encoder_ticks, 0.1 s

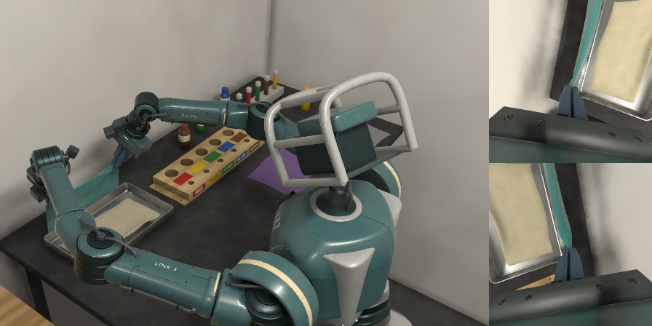R joints 98 9 -90 47 -92 69 -52, 689 -47 140, 42 19 -89, 91 -1 42, 2. L joints 101 24 -97 52 -81 66 -66, 698 174 142, 42 -21 -88, -90 2 -43, 2. Torso joints 294. Base. Camera -256 798 1031, 43 -69 -58, -83 -55 4
3160,2149,1022,2584,1004,2837,1451,2,3194,2325,946,2641,1125,2799,1296,2,294,0,0,2048

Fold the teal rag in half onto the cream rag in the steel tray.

3164,2179,1019,2655,1001,2846,1494,0,3201,2351,941,2694,1124,2811,1325,0,294,0,0,2048
